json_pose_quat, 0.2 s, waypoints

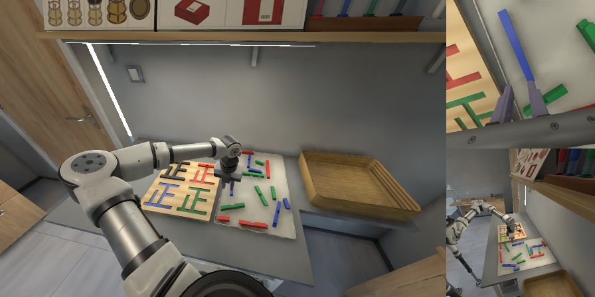R 672 5 61, 1 0 -100, -22 -97 -1, 24. Base. Head 3 38. Camera 256 4 599, 79 4 -62, 5 -100 0
{"arm": {"position": [0.672, 0.005, 0.061], "rotation": [0.002, -0.994, 0.112, -0.004], "gripper": 0.024}, "base": [0.000, 0.000, 0.000], "head": [0.052, 0.664]}

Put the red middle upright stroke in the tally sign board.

{"arm": {"position": [0.630, -0.025, 0.061], "rotation": [0.002, -0.946, 0.325, -0.004]}}
